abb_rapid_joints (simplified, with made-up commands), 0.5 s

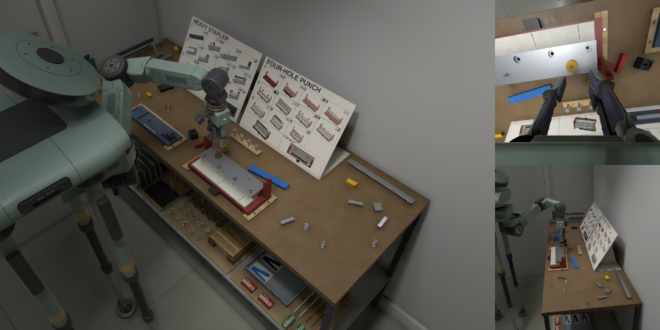R joints -58 107 72 123 66 95 120, 596 -48 132, 0 0 -100, 15 99 0, 40. Torso joints 615. Base. Camera -123 -926 1201, 48 49 -73, 71 -70 0
MoveAbsJ [-58.1,107.3,71.8,122.6,65.8,95.5,120.3], v10, fine, tool0;
g_MoveTo 39.9;
Set_torso [614.9];
Set_base [0.0,0.0,0.0];

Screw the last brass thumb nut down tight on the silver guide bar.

MoveAbsJ [-59.1,109.6,72.3,120.8,64.4,94.2,100.8], v30, fine, tool0;
Set_base [0.0,0.1,0.0];
